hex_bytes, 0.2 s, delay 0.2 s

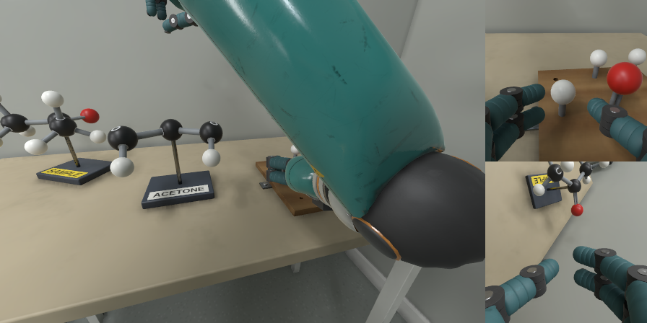R -136 -104 393, -70 65 28, -60 -76 25, 12, tips 0 -15 146, 12 14 147, -12 14 147. L 96 149 320, -7 32 95, 100 0 7, 38, tips 0 28 146, 12 -27 147, -12 -27 147. Base. Head 2 24. Camera 1032, 0 40 91, 100 0 0

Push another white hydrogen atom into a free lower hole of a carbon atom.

800800800800800800E5F8008008008008008008008008007FF7EF8777F280E803B32800800800800800800800800800800800800800800
